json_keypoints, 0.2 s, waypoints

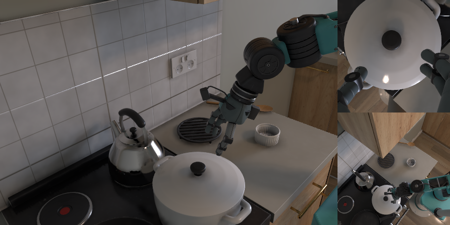R 346 349 251, 28 29 -92, 73 -68 1, 66, tips 0 -41 122, 19 39 123, 0 39 123, -19 85 110. Camera -37 840 693, 65 -57 -50, -68 -73 -5
{"arm": {"points": [312.4, 314.5, 360.7, 314.5, 378.3, 250.5, 376.9, 319.8, 251.0], "thumb": [0.0, -41.0, 121.9], "index": [19.3, 39.4, 123.1], "middle": [0.0, 39.4, 123.1], "ring": [-19.3, 84.9, 109.7]}}

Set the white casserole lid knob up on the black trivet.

{"arm": {"points": [315.2, 317.6, 352.7, 318.1, 380.8, 242.5, 378.9, 323.8, 243.0], "thumb": [0.0, -39.0, 121.9], "index": [19.3, 37.4, 123.1], "middle": [0.0, 37.4, 123.1], "ring": [-19.3, 86.9, 107.8]}}
